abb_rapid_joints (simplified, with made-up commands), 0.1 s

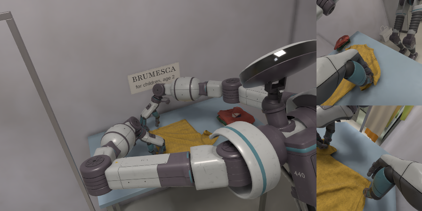R joints 109 -1 -88 41 108 -61 -53, 880 204 59, 0 -6 -100, 6 100 -6, 45, tips 21 25 153, 30 91 155, 6 91 154. L joints 106 61 -94 97 119 -68 -82, 637 279 31, 0 1 -100, 30 95 1, 0, tips 21 -47 154, 29 -63 155, 6 -61 153. Torso joints 421. Base. Camera -385 609 1030, 80 -30 -53, -42 -90 -13
T_ROB_R: MoveAbsJ [108.7,-1.0,-88.3,40.8,108.4,-61.0,-52.6], v10, fine, tool0;
T_ROB_R: g_MoveTo 45.4;
T_ROB_R: Set_thumb [21.3,25.1,153.2];
T_ROB_R: Set_index [29.8,90.7,154.9];
T_ROB_R: Set_middle [6.0,91.0,154.4];
T_ROB_L: MoveAbsJ [106.1,61.0,-93.6,97.4,119.1,-67.6,-81.7], v10, fine, tool0;
T_ROB_L: g_MoveTo 0.0;
T_ROB_L: Set_thumb [20.8,-46.6,154.3];
T_ROB_L: Set_index [29.3,-63.3,155.0];
T_ROB_L: Set_middle [6.1,-60.7,153.4];
Set_torso [420.9];
Set_base [0.0,0.0,0.0];

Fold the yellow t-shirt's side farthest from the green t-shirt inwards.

T_ROB_R: MoveAbsJ [107.7,-1.4,-87.8,40.1,108.3,-60.4,-53.9], v80, fine, tool0;
T_ROB_R: g_MoveTo 45.6;
T_ROB_R: Set_thumb [21.6,24.7,153.1];
T_ROB_R: Set_index [29.8,90.9,154.9];
T_ROB_R: Set_middle [5.9,91.6,154.4];
T_ROB_L: Set_thumb [25.4,-84.0,138.4];
T_ROB_L: Set_index [28.6,-38.6,144.3];
T_ROB_L: Set_middle [6.8,-52.4,148.9];
Set_base [-0.1,0.0,0.0];
